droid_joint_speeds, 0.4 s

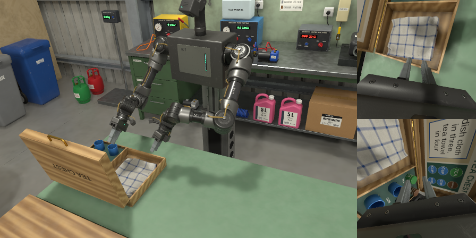R joints 27 18 -25 105 -20 -78 -52, 652 -208 220, 75 -3 -66, 65 20 73, 31. L joints 54 13 -68 97 -69 -51 61, 536 -20 157, 43 -35 -84, -90 -17 -39, 26. Torso joints 884. Base. Camera 1428 887 1102, -66 -53 -52, -58 81 -9

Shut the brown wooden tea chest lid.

[0.28, -0.20, 0.41, -0.35, -0.19, 0.45, -0.23, 0.72, 0.21, 0.25, -0.07, 0.19, -0.08, 0.40, 0.54, 0.77, 0.000, 0.000, 0.000, 0.000]
